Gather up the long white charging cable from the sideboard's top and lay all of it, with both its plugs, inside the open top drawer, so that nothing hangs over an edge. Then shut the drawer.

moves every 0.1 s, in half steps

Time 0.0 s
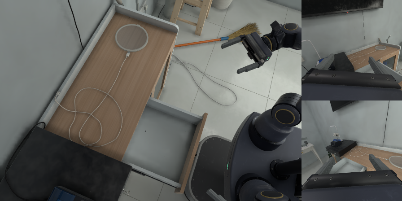C568 R581670363408519466467508594110e683627331 L539667241426507567566528570110e653633214

R500500500500500500472
R485508495501500497500
R460522489501502496500
R434536482502502493500
R415546478504504492500
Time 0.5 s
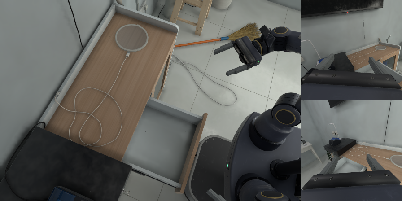C568 R571676361408523467468508594085e680626336 L539667241426507567566528570110e653633214

R403550474505504492500
R401552472505504490500
R401550474505504490500
R402548476505504490500
R400546477505504490500
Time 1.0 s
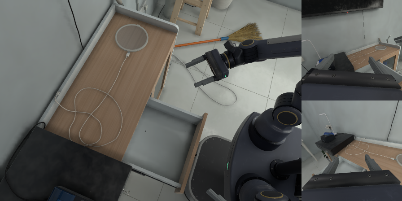C568 R545689354410532471472506596082e662626354 L539667241426507567566528570110e653633214

R399546475503504490500
R397546476504504492500
R400544477505504492500
R400544477505504490500
R398544477505506490500
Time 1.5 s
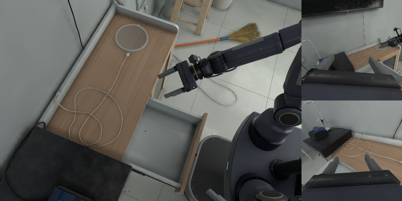C568 R517702348412541475475506597082e636631366 L539667241426507567566528570110e653633214

R399542479504506492500
R399540479504504492500
R399542479505504490500
R397544480505504490500e407582538
R398544484505504492500e411602547
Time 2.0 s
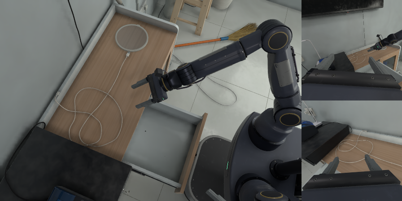C568 R491714341416550480479504598082e609646371 L539667241426507567566528570110e653633214

R400544488504504492500
R400546488504506492500
R401550485505506490500
R405552484505504492500
R405556486505504492500
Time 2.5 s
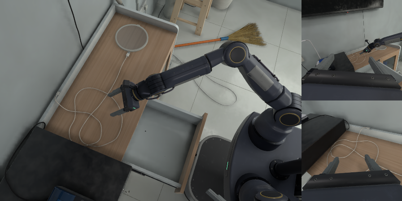C568 R465728337420558485482502598082e586673371 L539667241426507567566528570110e654633214

R413560489504504492500
R422562490504504492500
R438558495504504494500
R457546494503504497500
R477526500502502499500
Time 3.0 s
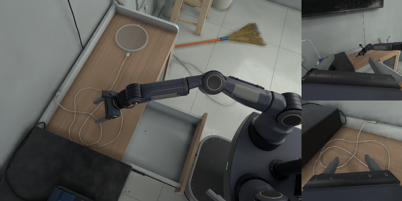C568 R448743334424564488485501599082e571697352 L539667241426507567566528570110e654633214

R490512502
hold
R503498501500502500500
R503498501
hold
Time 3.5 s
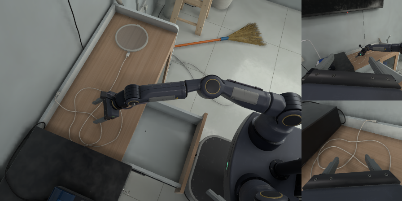C568 R447744335424564489486500599082e570699349 L539667241426507567566528570110e654633214

hold
hold
hold
R504496501
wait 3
R503498503
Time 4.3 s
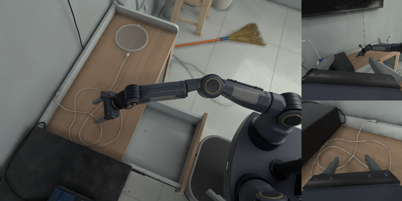C568 R447743335424564489486500599082e570699349 L539667241426507567566528570110e654633214

R501502504
R502506506
R501508504
R502506506
R501506504
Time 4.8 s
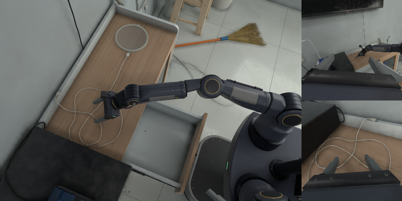C568 R447745336424564489485500599082e570700349 L539667241426507567566528570110e654633214

R501506504
R501508502
R503506501
R502506499
R503506501
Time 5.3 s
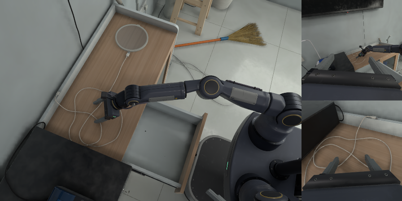C568 R447748336424564489486500599082e570702349 L539667241426507567566528570110e654633214

R502508499
R503508501
R502508499
R503506501
R504506499
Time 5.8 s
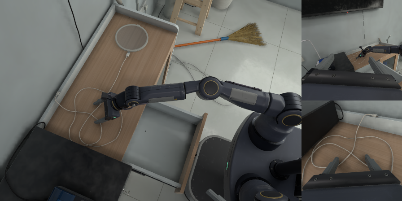C568 R447749336424564489486500599082e569703349 L539667241426507567566528570110e654633214

R504510499
R502498499
hold
hold
hold
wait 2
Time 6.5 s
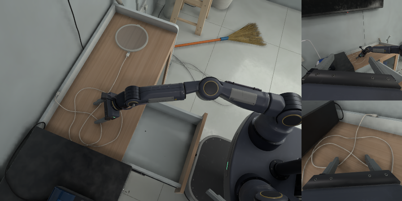C568 R447749336424564489486500599082e569703348 L539667241426507567566528570110e654633214

R504498501500500500460
R504498501500500500460
R503498501500500500460
R503498501500500500460
R502498499500500500460
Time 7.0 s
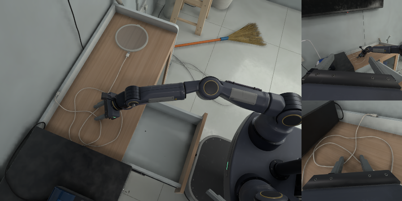C568 R447749336424564489486500599043e569703349 L539667241426507567566528570110e654633214

R502498499500500500490
R502498499500500500490
R503498501500500500490
R503498501500500500490
R503498501500500500474
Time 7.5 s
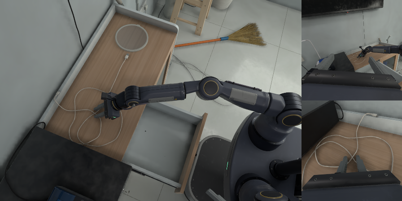C568 R447749336424564489486500599020e569703349 L539667241426507567566528570110e654633214

hold
hold
hold
hold
hold
hold
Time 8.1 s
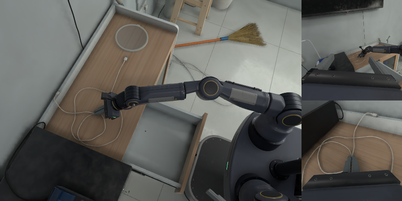C568 R447749336424564489486500599003e569703348 L539667241426507567566528570110e654633214

R506474498
R509446497
R514418497501500497500
R519404495501500496500
R523392492499502496500
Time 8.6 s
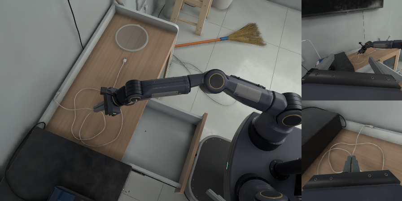C568 R450732335425566489486500599003e571693351 L539667241426507567566528570110e654633214

R527386492499502496500
R531390491
R533392490501500497500
R535392490501500497500
R536396487
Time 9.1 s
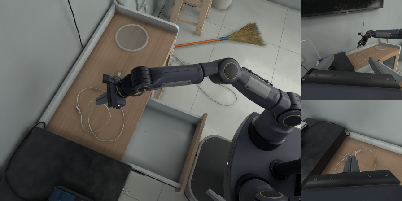C568 R458703333427568490487500599003e576676353 L539667241426507567566528570110e654633214

R540392488499502498500
R542396487
R546396485
R548400485
R550400484
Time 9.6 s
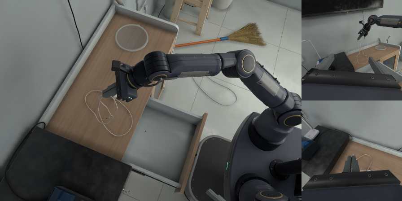C568 R469676329427568491487500599002e583661352 L539667241426507567566528570110e654633214

R552398485
R554400485
R556404484500502500500
R559404481
R561406480
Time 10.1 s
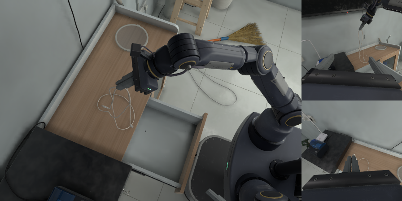C568 R483651324427568491488500599002e591650349 L539667241426507567566528570110e654633214

R563410481
R567410480501500502500
R571412478
R572418476499502503500
R577420476499502504500
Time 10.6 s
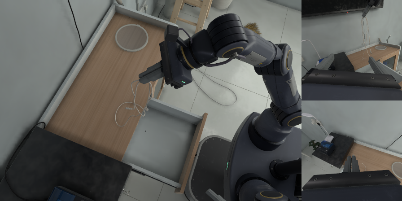C568 R501628318426567492489500599002e600640343 L539667241426507567566528570110e653633214

R577426476499500504500
R575434477499500504500e547468494
R571444478499500504500e545470496
R567454480499500504500
R561464480
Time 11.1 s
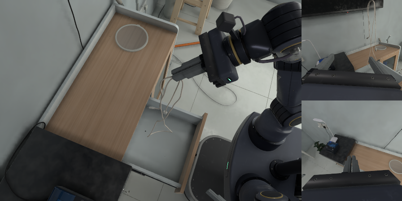C568 R520613312423563492489500599002e612632343 L539667241426507567566528570110e653633214

R553472483499500503500
R542480487499500503500
R523488494
R510496498
hold
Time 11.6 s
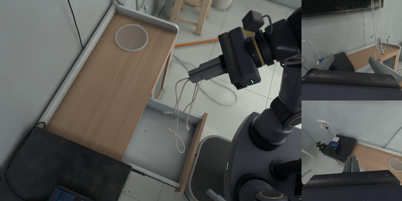C568 R527609309422562491489500599002e617630344 L539667241426507567566528570110e653633214

hold
hold
hold
hold
hold
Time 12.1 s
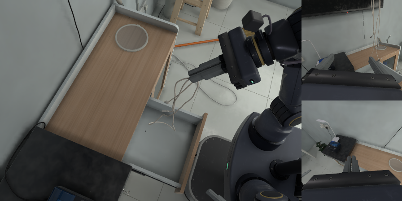C568 R527609310422562491489500599002e617630344 L539667241426507567566528570110e653633214

R502498499501500502500
hold
R503498501
hold
hold
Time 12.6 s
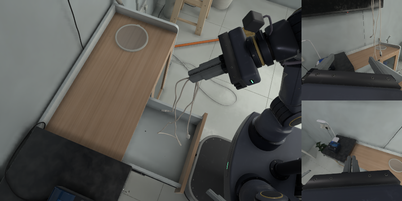C568 R527609310422562492489500599002e617629344 L539667241426507567566528570110e653633214

hold
hold
hold
hold
hold
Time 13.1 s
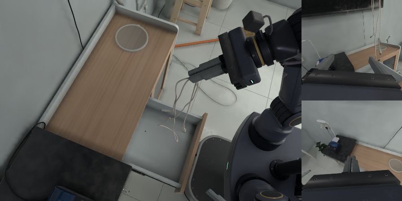C568 R527609310422562492489500599002e617629344 L539667241426507567566528570110e653633214

hold
hold
hold
hold
hold
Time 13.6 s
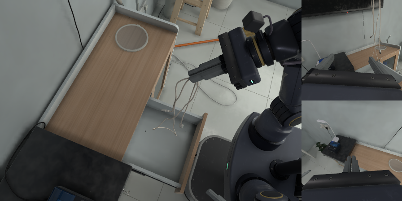C568 R527609310422562492489500599002e617629344 L539667241426507567566528570110e653633214

hold
hold
hold
hold
hold
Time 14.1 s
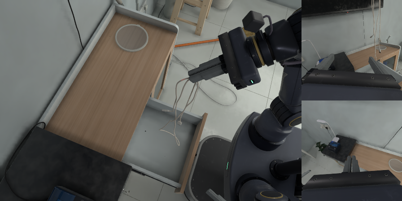C568 R527609310422562492489500599002e617629344 L539667241426507567566528570110e653633214

hold
hold
hold
hold
hold
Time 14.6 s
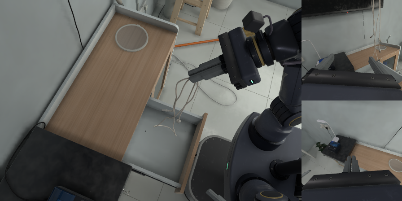C568 R527609310422562492489500599002e617629344 L539667241426507567566528570110e653633214

hold
hold
hold
hold
hold
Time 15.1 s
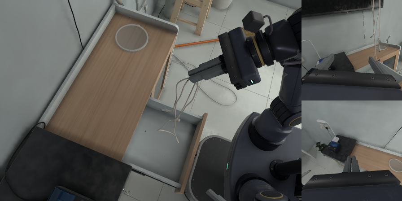C568 R527609310422562492489500599002e617629344 L539667241426507567566528570110e653633214

hold
hold
hold
R503532501501500496500
R500570500500502494500
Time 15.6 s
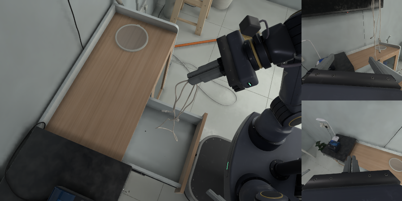C568 R526614309423563492489500599002e618630346 L539667241426507567566528570110e653633214

R501598502499502492500
R503608501501502491500
R503610501501502491500
R503614501500502489500
R503614501500502489500
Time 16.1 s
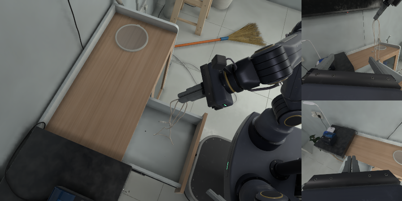C568 R526643310428569494492500600002e626630357 L539667241426507567566528570110e653633214

R503610501501502491500
R503610501502502493500
R503612501500502494500
R502610499500502494500
R500610500500502494500
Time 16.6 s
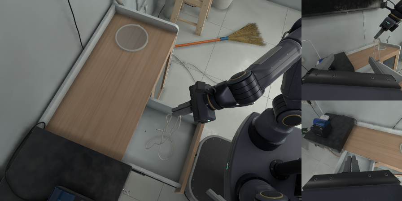C568 R526673310433574496494500600002e627631361 L539667241426507567566528570110e653633214

R500612500500500494500
R501612502500500494500
R503608501500502494500
R503612501501502496500
R502610499501500496500
